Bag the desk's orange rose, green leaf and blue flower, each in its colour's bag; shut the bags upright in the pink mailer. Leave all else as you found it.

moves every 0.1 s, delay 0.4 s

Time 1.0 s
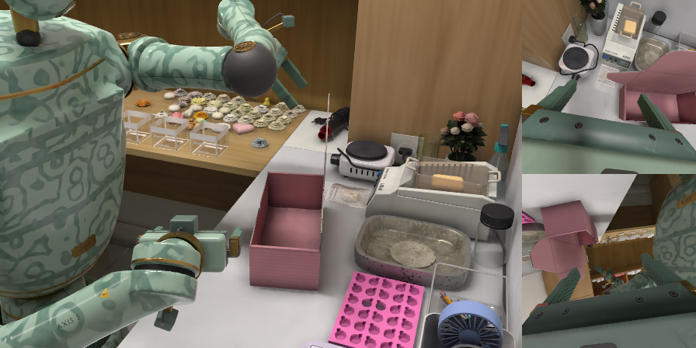C528 R478615430507537593400504506110e407621367 L522605550564576489478505403110e496568484

hold
R499497500 L499497500e497491500
R499492501e498487497 L499492501e493477499
R498485501e497476496 L498485501e488465499
R498479500499500499500e496470497 L498479501500500499500e484459499
R499474500e497467498 L499474501e483456500
R500473500e498468499 L499473500e483459500
R500479500e497473501 L499478500e486467500
R500481500e497475502 L499481500e488471501
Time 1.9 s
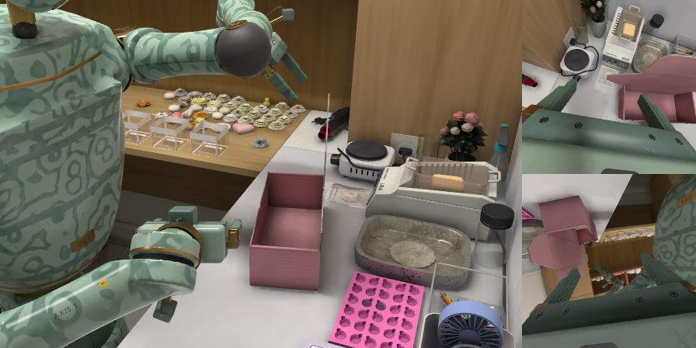C528 R477610431506537593400504505110e407616366 L522600550564576489478505403110e493559484

R500480500e497475502 L500480500e488471501
R499479500e497475502 L500479500e488471501
R499481501e497476503 L499481501e490473502
R500480500e498475503 L499480500e489472502
R500480500e498475503 L500479500e489471502
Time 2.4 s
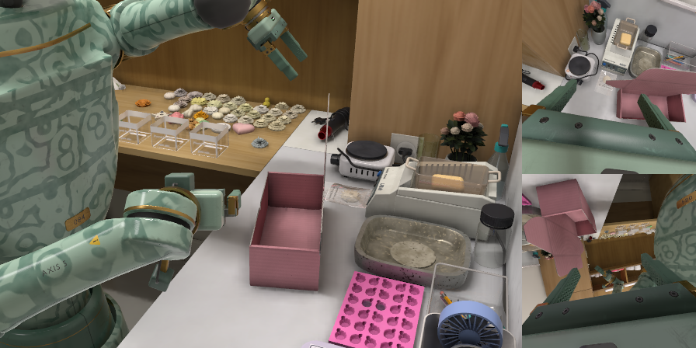C528 R477598431507538592400505505110e405600366 L521587550564576489478505403110e485539484

R500480500e498474502 L500479500e490471503
R500482501e498475502 L500481500e490472503
R500482500e498477503 L500482500e491473503
R500483500e498477503 L500482500e491471504
R500486500e497477503 L500486500500500501500e492472504
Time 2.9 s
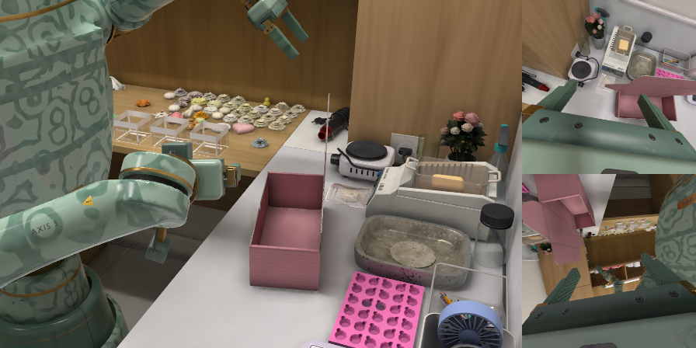C528 R477587430506538592400504505110e404586368 L522576550565576489478505403110e479523485

R500492500500500501500e498484502 L500492500e494478504
Re499494500 Le497487503
hold
hold
hold
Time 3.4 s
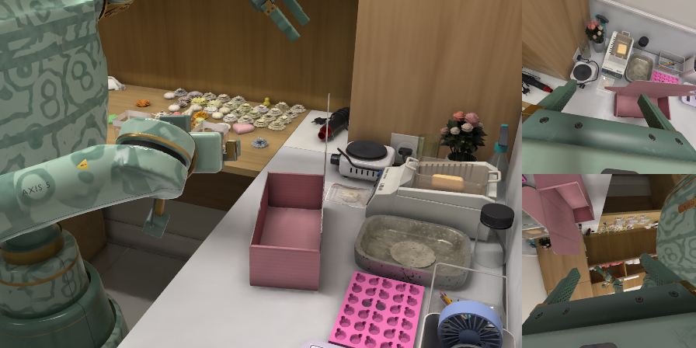C528 R477578431506538592400504505110e403572369 L522568550564576489478505403110e474507487

hold
hold
R501498501502501500500
R503495502503502499500
R505492504505503499500e500500500
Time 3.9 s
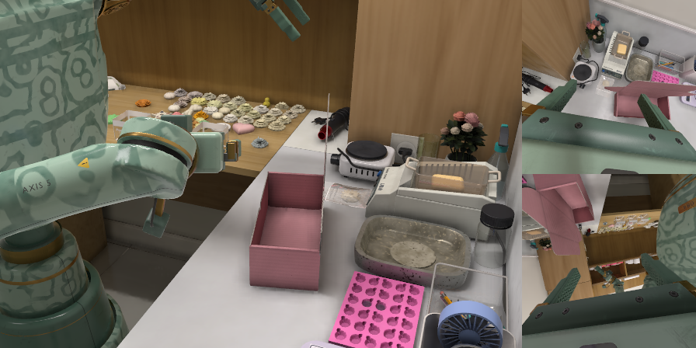C528 R478578430506538592400504505110e403571369 L522568550564576489478505403110e473504487

R507489505508504500500e500499500
R510486504510505500500e500500500
R512483504512506500500e500502501
R515480504514508500500e500503501
R519477502517510501500e500503502
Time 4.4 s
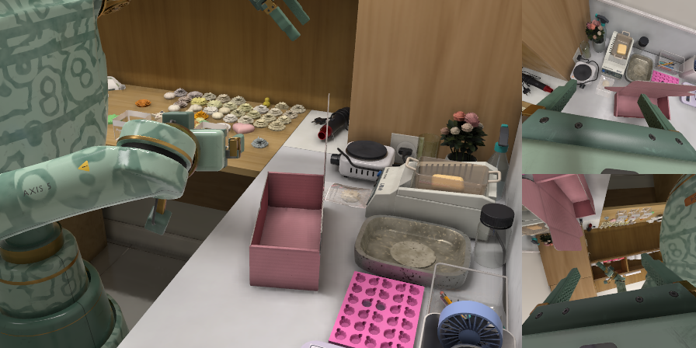C528 R479576432510532594400504509110e403571370 L522568550564576489478505403110e473504487

R522475499519512503500e500504502
R525474494521514504500e499504502
R528474489522515506500e499504502
R532475483524517508500e500504502
R535479477525519511500e499505502
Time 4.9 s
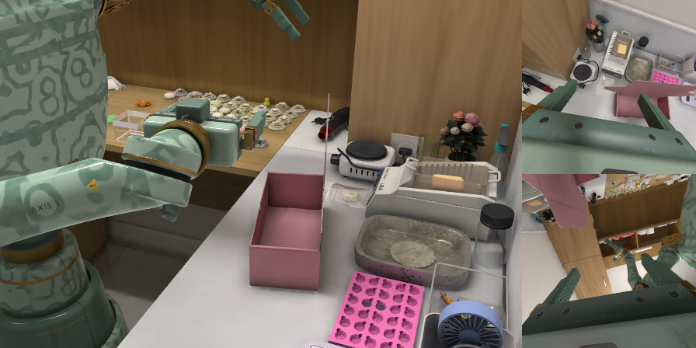C528 R488566433523506597403498523110e404572370 L522567550564576489478505403110e473504487

R536485470526520514500e499506503
R537492463527520516500e499506503
R538502457528521519500e500505502
R538512452528521522500e499505502
R535523448528521525500e499504502
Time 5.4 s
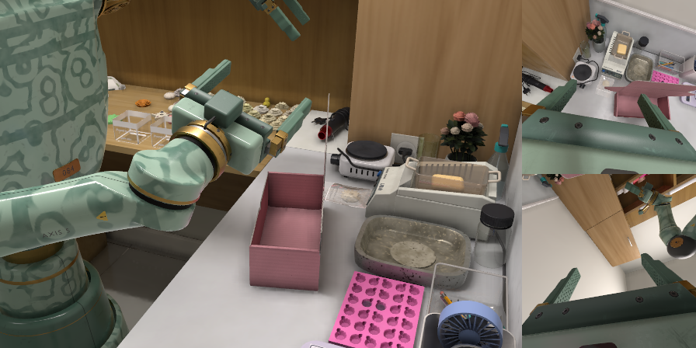C528 R505553424553473581416468544110e404574371 L522568550564576489478505403110e473504487

R529535447527521528500e498503501
R522546449527520530500e498503500
R514555451527519532500
R505560457526517533500
R496562463525515534500e498499499
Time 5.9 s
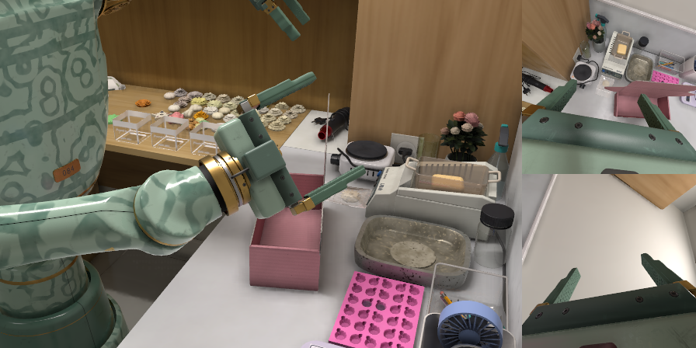C528 R525559400588472538457419539110e404576373 L522568550564576489478505403110e473504487

R487562470525513534500e498498498
R479558479524510533500e498497497
R473552485523508532500e498496496
R468543492522505530500e498494495
R464535498521503528500e497494495
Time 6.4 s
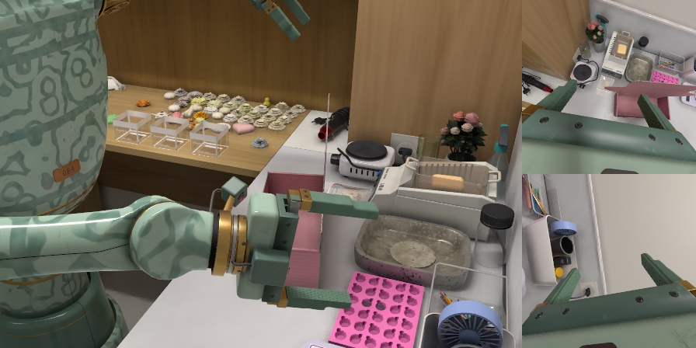C528 R529589376598521505521402497110e403576372 L522567550564576489478505403110e473504487

R463526502521501526500
R464517505520499523500
R465509508518498520500
R467503509516497518500
R470499509515495515500
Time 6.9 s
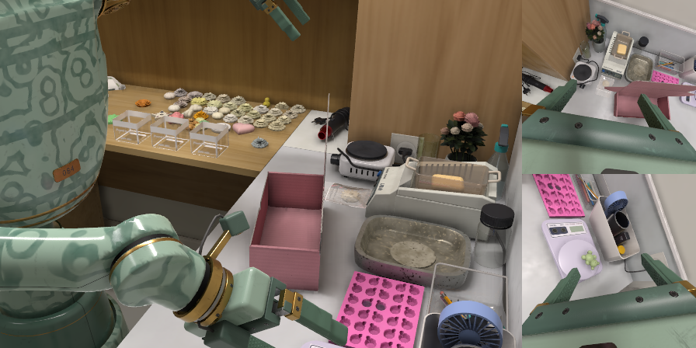C528 R513614371573567515566438457110e401574370 L522567550564576489478505403110e473504487

R474495509514495512500
R477493508512495510500
R480492506510495508500
R483492505509496506500
R487493504507496504500
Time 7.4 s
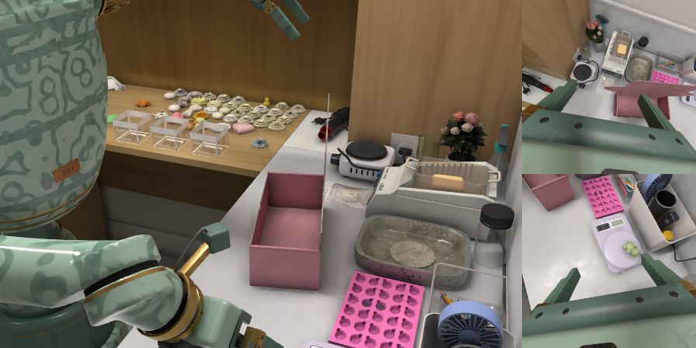C528 R496618375546578542583479448110e400571367 L522568550564576489478505403110e473504487

R491494503505497503500
R494496502503498502500
hold
hold
hold
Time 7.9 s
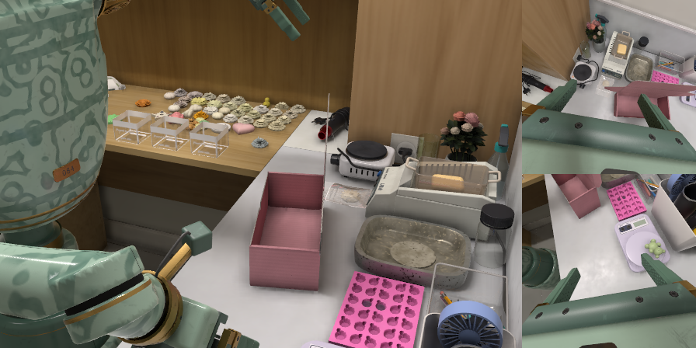C528 R487615378533575557588498452110e399569366 L522568550564576489478505403110e473504487

B500500501
B501501509
B502502524
B502504540
B503505554
B504506563
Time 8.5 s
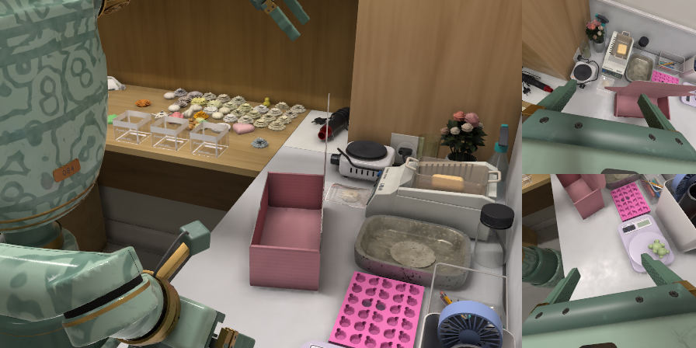C528 R486614378531574559589500453110e399569366 L522567550564576489478505403110e473504488

B504506567
B504506566
B503506560
B503505550
B502504537
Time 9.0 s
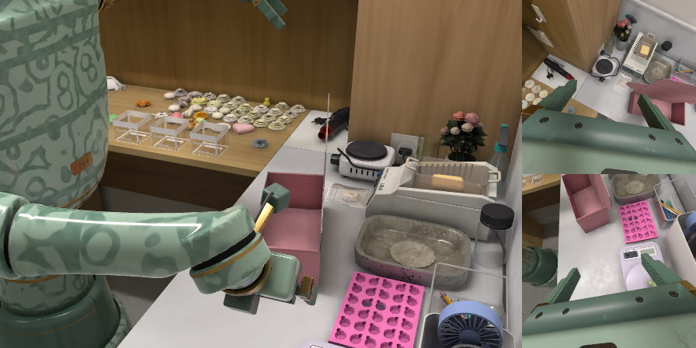C528 R507614401520574564596500471110e421569372 L511568576565576501496505400110e474504503

L499499499 B501502521
hold
hold
hold
hold
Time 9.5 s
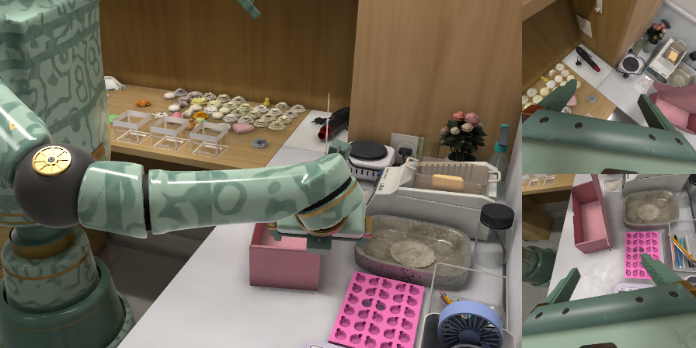C528 R524614428507574567599500489110e447569384 L495568601563576513515504401110e472504524

hold
hold
hold
hold
L499501501
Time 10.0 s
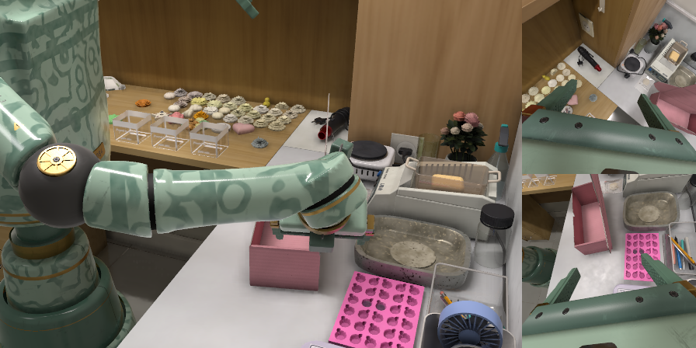C528 R525614428507574567599500489110e448569385 L494568601563576513515505401110e472504525

L499502502502501501500
L499505503504503502500
L499508505506504502500
L498511507508505503500
L497514509510507504500
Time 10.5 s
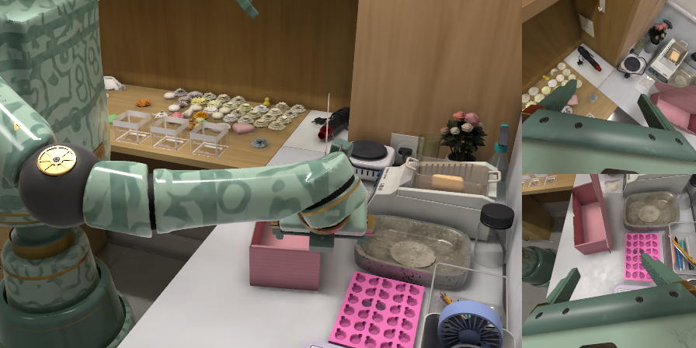C528 R524614428507574567599500489110e448569385 L494568601563576514515505401110e472504525

L496516511512509506500e512526502
L495519513514510507500
L494521515516512508500
L492523517518514509500
L489524518519515510500
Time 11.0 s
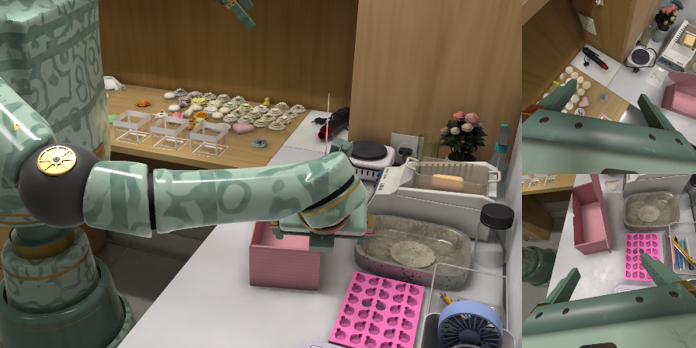C528 R524614428507574567599500489110e448569385 L493574605560578519504520402110e476510526

L487525519520517512500
L485526521522519514500e506551506
L483526523523521516500e502557508
L480526524524523518500e498557508
L477525525525525520500
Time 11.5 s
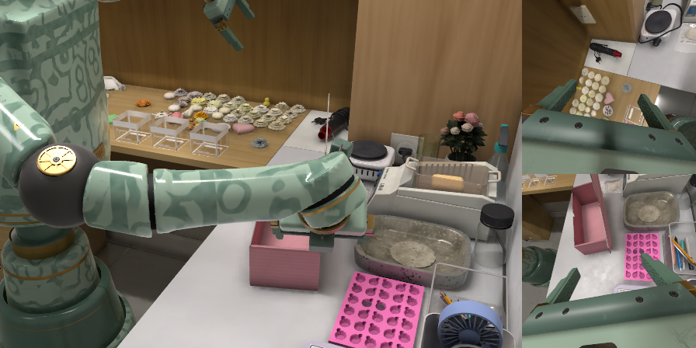C528 R524614428507574567599500489110e448569385 L489586614552580530474548416110e482529528

L475524524526527522500
L473521525526528524500
L471519525526530526500e477557513
L470517525525532528500
L470514524525533529500
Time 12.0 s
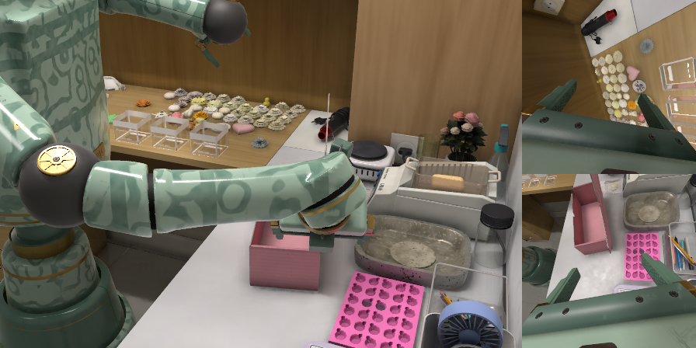C528 R524614428507574567599500489110e448569385 L478600626541579545427559464110e482558533

L470512522525535531500e458553516
L469509521524536533500e454548516
L470507519523536534500e449543517
L471505518523537535500e444538518
L472504515521538536500e441533518
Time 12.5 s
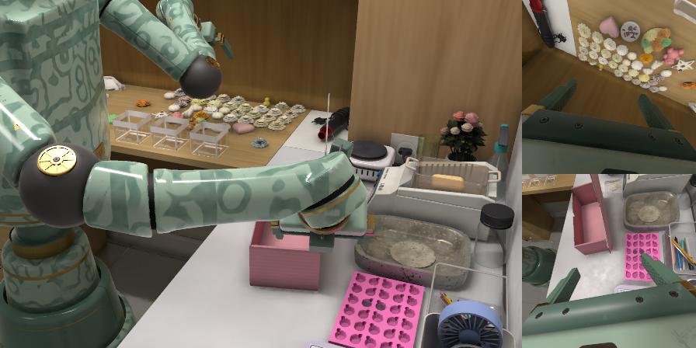C528 R525614428507574567599500489110e448569385 L463609640533573560408512536110e468590540

L473503513520538536500e438527519
L474503510519538536500e437520518
L475501508517538536500e437513519
L476501506516538535500e437506519
L477501504514538534500e438501518
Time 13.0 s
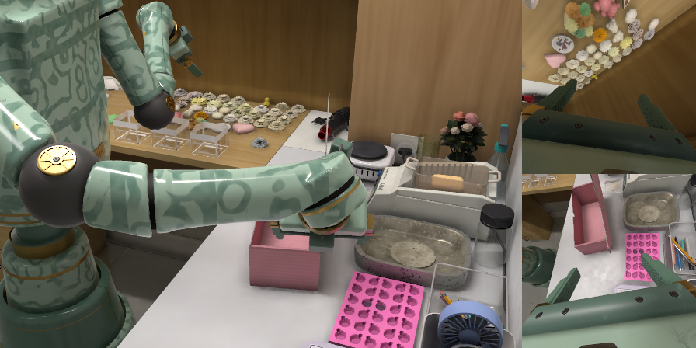C528 R524614428507574567599500489110e448569385 L447612649531568567468442575110e439612550

L478501502512537533500e441495517
L479501500511536532500e444490517
L480501499510535530500e448487515
L480501497508533528500e452484515
L481501497506531527500e456481514
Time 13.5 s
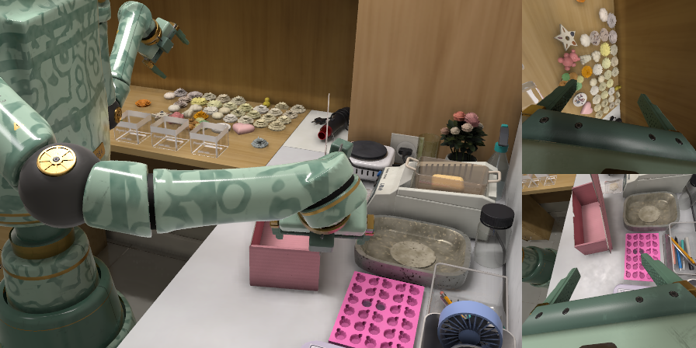C528 R524614428507574567599500489110e448569385 L435613653533570563561433543110e405619560

L482501496505530525500e460479513
L483501495503528522500
L483501495502526520500
L484500495502523518500
L486500495501521515500
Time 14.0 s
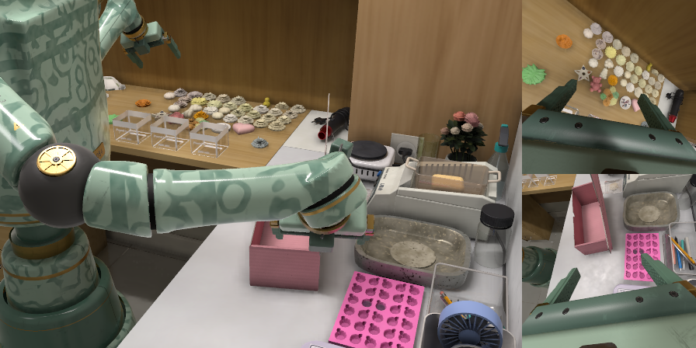C528 R524614428507574567599500489110e448569385 L424614651529578555596477483110e377611569

L488500496500518513500
L490499497500515511500
L492499497500512509500e486485506
L493500497500509507500
L495500498499506505500
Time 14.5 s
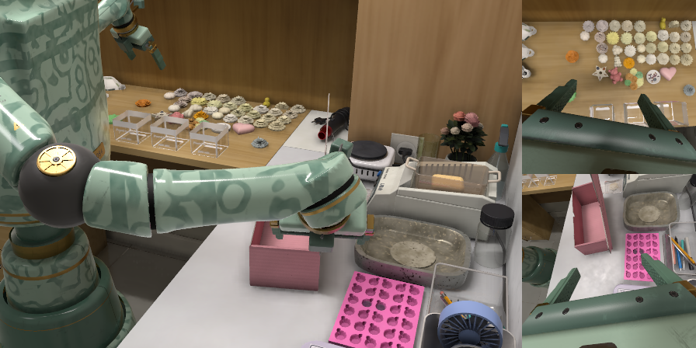C528 R524614428507574567599500489110e448569385 L416614649523586546580510441110e361600574

L497500499499503502500
L499500500500501501500
hold
hold
L499500502500499499466
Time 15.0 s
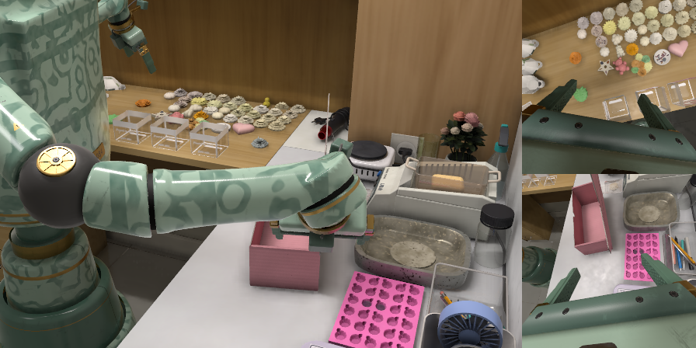C528 R524614428507574567599500489110e448569385 L413614647519589541566520428110e355593576

L498505510501492498500
L496511518502485497500
L495514522503483496500
L495513523503482496500e518516499
L495513523503481496500
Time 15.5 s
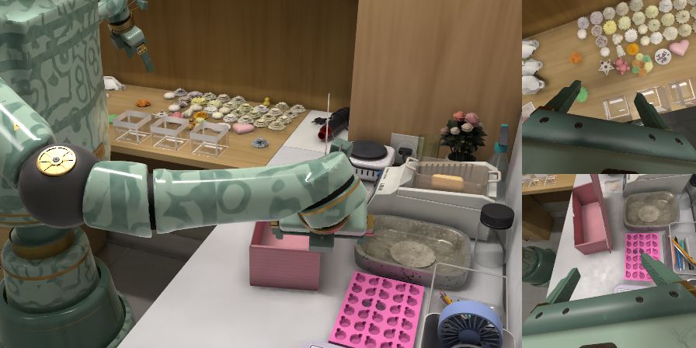C528 R524614428507574567599500489110e448569385 L412614648518589542567520429081e355593577

L494513523504481497500
L494513522504482497500
L494513522503482496500
L494513522503482496500e520511505
L495514522503482496500
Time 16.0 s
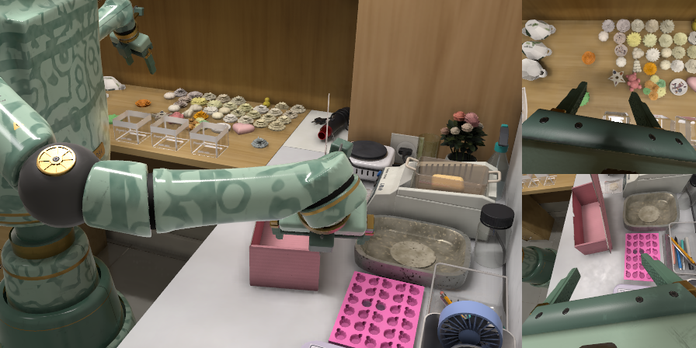C528 R524614428507574567599500489110e448569385 L410622660509586551588517456076e363599577

L495514522504481497500
L494514522504481497500
L494516523503482496500
L494518524503482496500
L493521524504482496500
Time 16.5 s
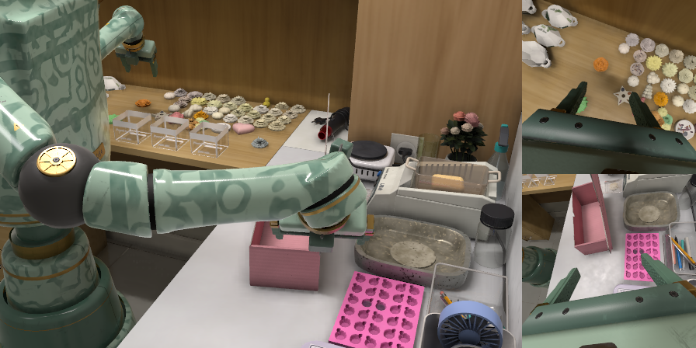C528 R524614428507574567599500489110e448569385 L407629672497582556599512488076e373605580

L493525525504482497500
L494528525503483497500
L494528523503485497500
L496517514502490498500
L499505504
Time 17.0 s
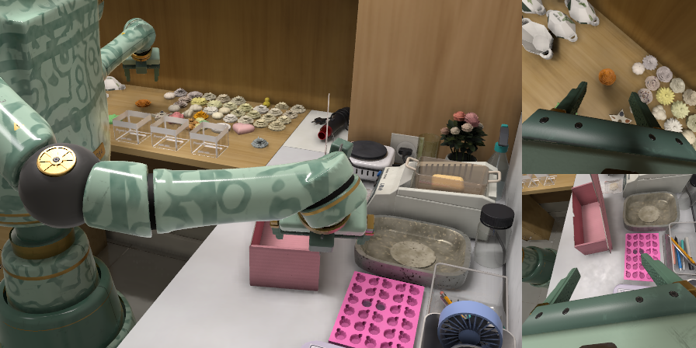C528 R524614428507574567599500489110e448569384 L403639685483580558597504523076e383606586

L500500500
hold
L499502501
L498512504
L496523507e505497505
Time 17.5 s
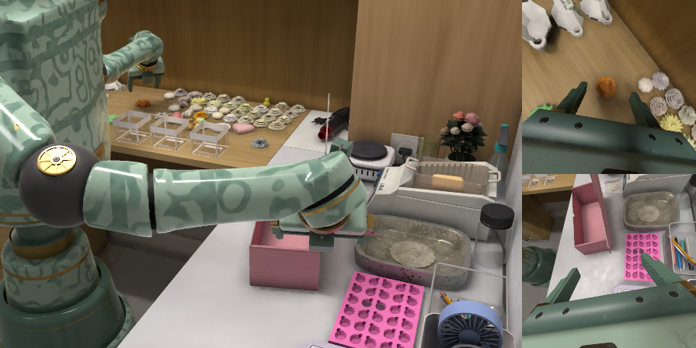C528 R524614428507574567599500489110e448569385 L401649693475579556592500540076e390605593

L496527508
L496526509
L496522509
L496517508
L498509504
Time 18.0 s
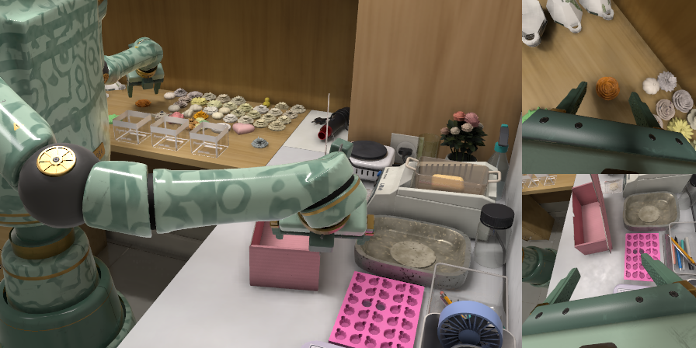C528 R524614428507574567599500489110e448569385 L400656695475579556592500540076e391604595

L499503501
hold
hold
L498503501500500500496
hold
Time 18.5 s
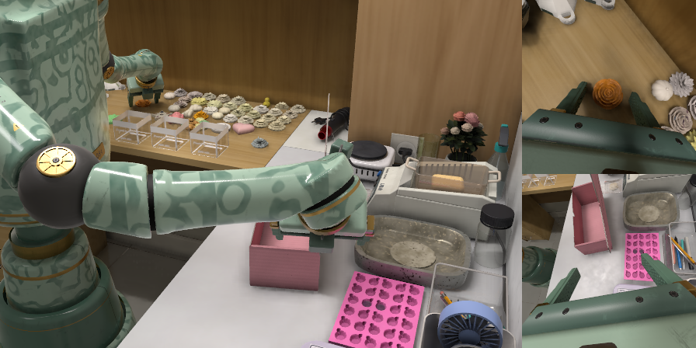C528 R524614428507574567599500489110e448569385 L399664698475579557592500540076e394600600

L499503501499500500496
hold
L498503501500500500496
hold
L499503501500500500496
hold
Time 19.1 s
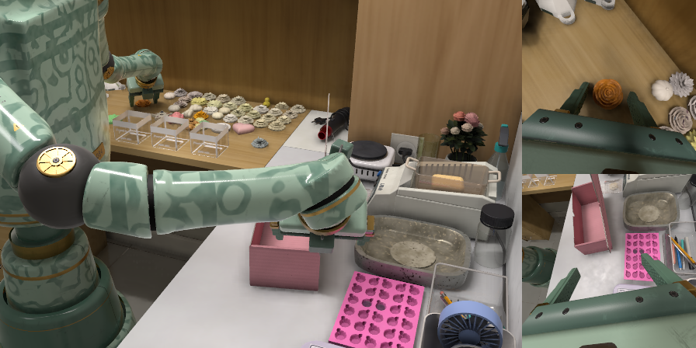C528 R524614428507574567599500489110e448569385 L399664699476579557592500540068e394600600

L499503501500500500496
hold
L499503501500500500496
hold
L498503501500500500496
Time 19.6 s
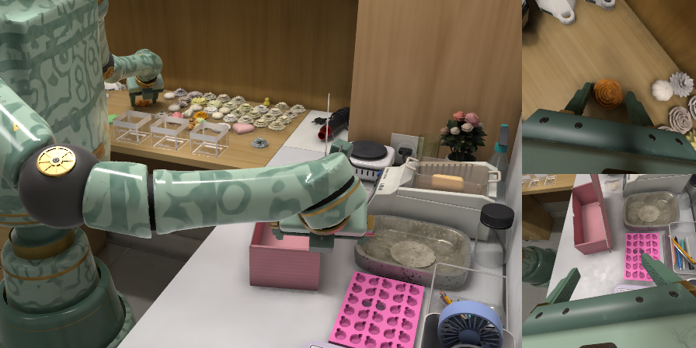C528 R524614428507574567599500489110e448569385 L399664698476579557592500540061e394600600

hold
L499503500499500500496
hold
L499494500498500500496
L499477499496499499505
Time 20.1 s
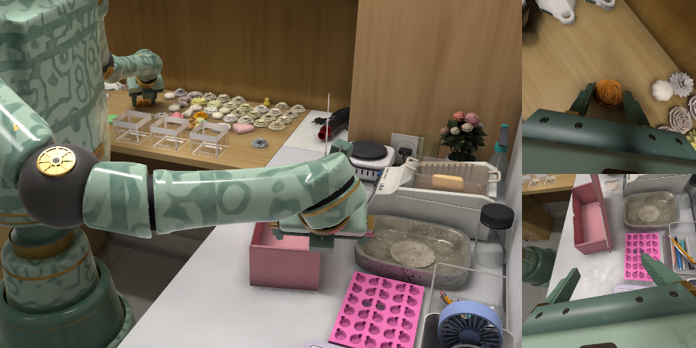C528 R524614428507574567599500489110e448569385 L399664699476579557592500540053e394600600

L500463495494499497500
L501461487492500496500
L502468475490500495500e499509488
L504478461488499495500
L504486452487499495500
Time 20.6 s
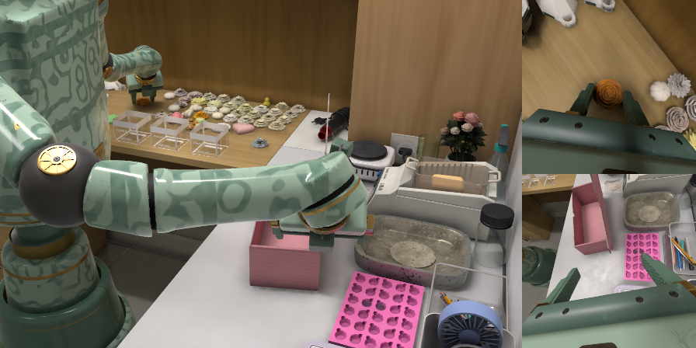C528 R524614428507574567599500489110e448569385 L398660699476581554592500540052e393600600

L504490449487500495500
L504492448487500495500e516518474
L505492447487499495500
L505491447487499495500
L505491448487500495500
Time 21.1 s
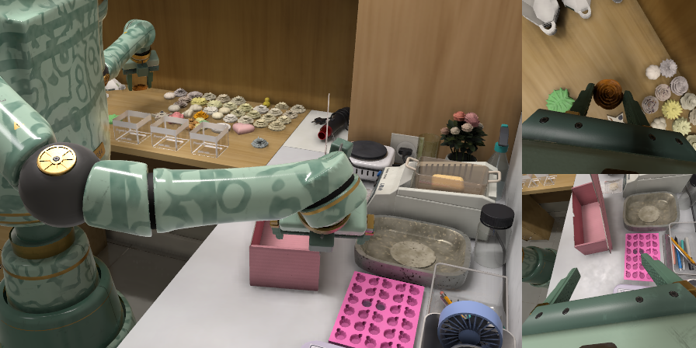C528 R524614428507574567599500489110e448569385 L400645683484591538591499541052e392606591

L504493449487500495500
L504495451488500496500e557503483
L504498454489500497500e562497485
L504502458491499498500e556493486
L503503469493499498500e539493490
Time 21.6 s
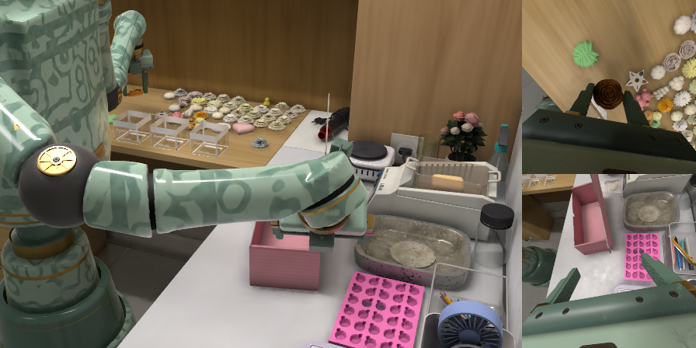C528 R524614428507574567599500489110e448569385 L403640655493598518591499541052e404614578

L501502484e519496496
Le506498499
hold
hold
L499514499500501500500e488506491
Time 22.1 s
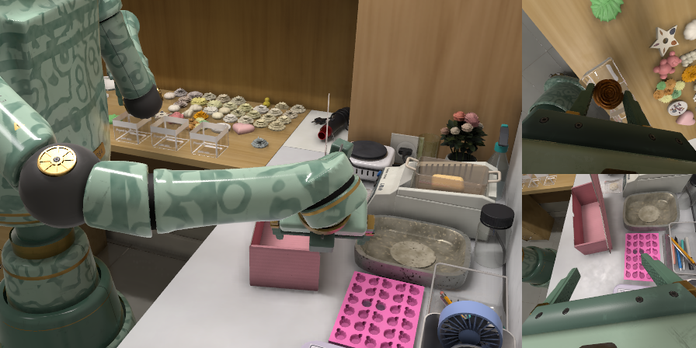C528 R525614428507574567599500489110e448569385 L405640632500600501591499542052e430614570

L499528499500502500500e473512483
L498536500e463513480
L499538500
L499533499
L500526499
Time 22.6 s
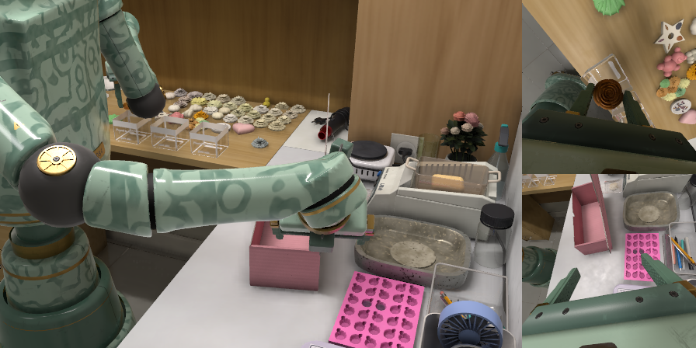C528 R525614428507574567599500489110e448569385 L405643631500600500591500541052e430614568

L500515499
hold
hold
hold
L500499501500500500510
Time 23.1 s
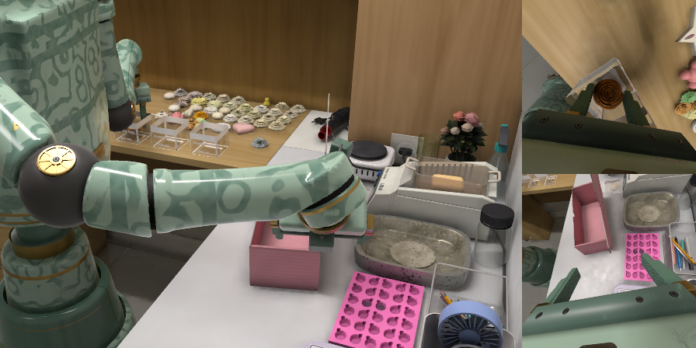C528 R524614428507574567599500489110e448569385 L405660631500600500592500540052e413618560

L500499501500500500504
L500500500
hold
hold
Le483500499
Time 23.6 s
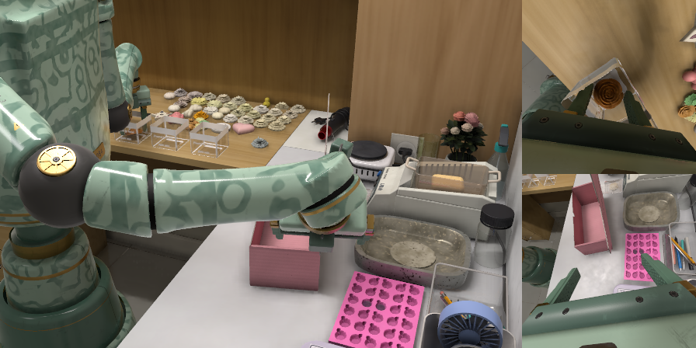C528 R524614428507574567599500489110e448569385 L405662631500600500592500540062e412619559

Le465500499
Le457498501
L499500500e455494503
Le453490506
Le453487509
Le454484512
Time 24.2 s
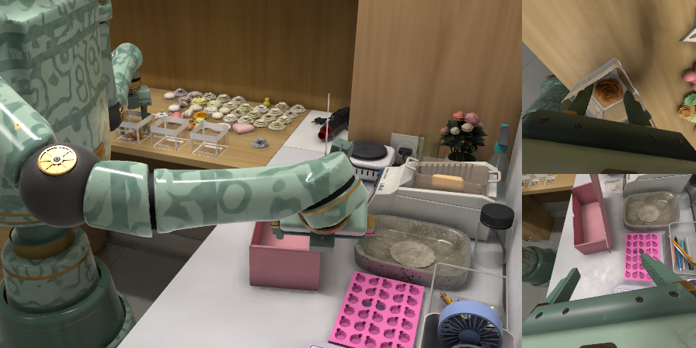C528 R525614428507574567599500489110e448569385 L405662631500600500592500540056e404619559

Le455480515
Le457476518
L499499500e460472520
Le464470522
L499485499e471472520
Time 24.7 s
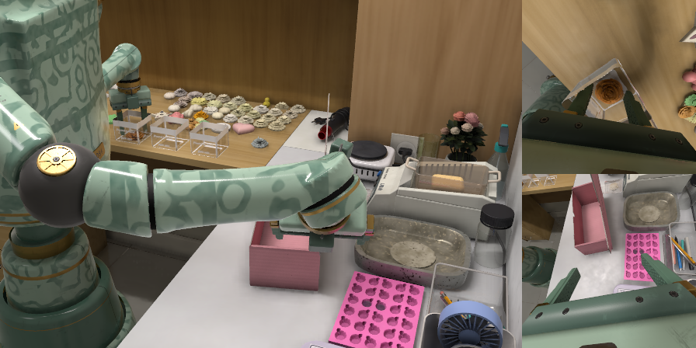C528 R524614428507574567599500489110e448569385 L405662631499600500592501540056e380613563

L499464500
L495456505502502499500
L489460510505505500500
L482472517509508501500e488490496
L477486523512511501500
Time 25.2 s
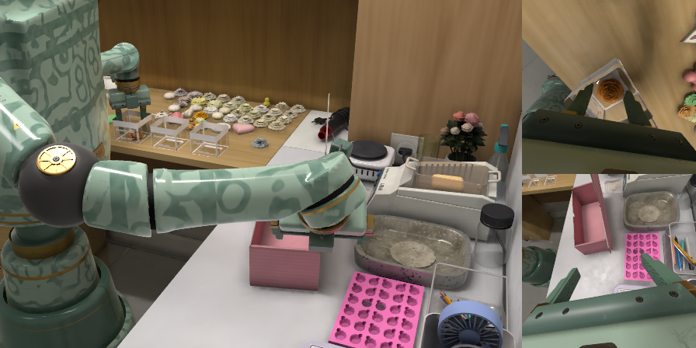C528 R524614428507574567599500489110e448569385 L405659631499600500592501540056e361599574

L476495525513513500500
L476497525514513501500
L477499523514513501500
L479501521514513501500
L483504518514513501500
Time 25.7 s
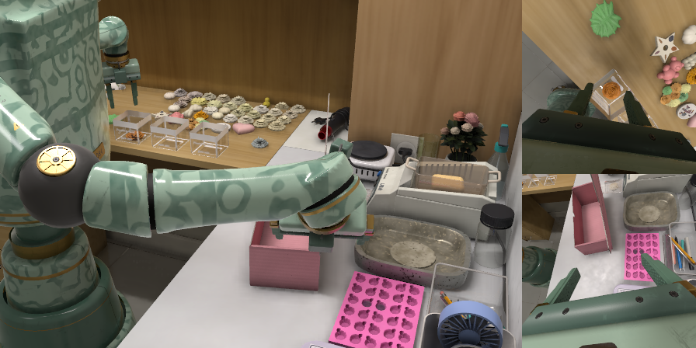C528 R524614428507574567599500489110e448569385 L398642638499599513596497529056e353591574

L485506516515513501500e502507479
L487508514515513501500
L489510512514513501500
L491511512514514501500e496498486
L491511511514513501500e495496490
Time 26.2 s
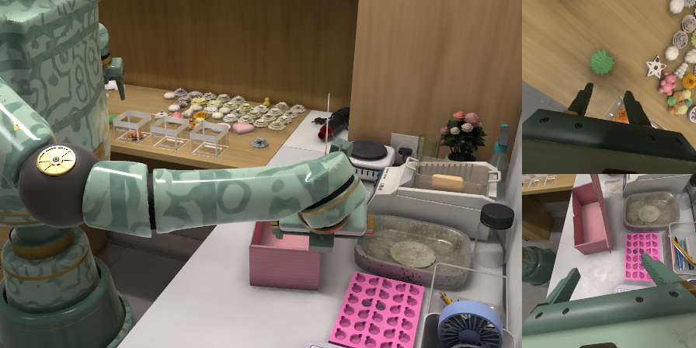C528 R524614428507574567599500489110e448569385 L386642650504593536600494503056e350592565

L493507508510509501500e497498493
hold
L499501500501501500500
hold
hold
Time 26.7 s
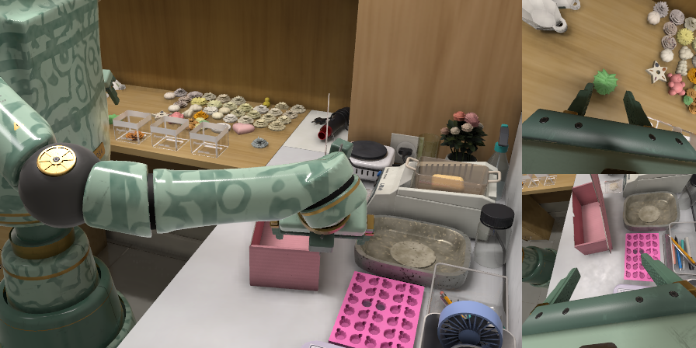C528 R524614428507574567599500489110e448569385 L381648657514581557597499478056e349593557

L501512505500500500528
L503524509e507506512
L504528511e505503517
L503527511e503499519
L502522510e502497519
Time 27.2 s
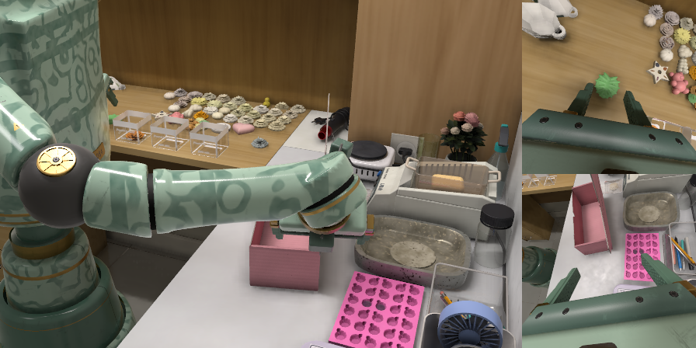C528 R524614428507574567599500489110e448569385 L380648657516579559597500474056e349593556

L502517509e502497517
L502510506e501498511
hold
hold
hold
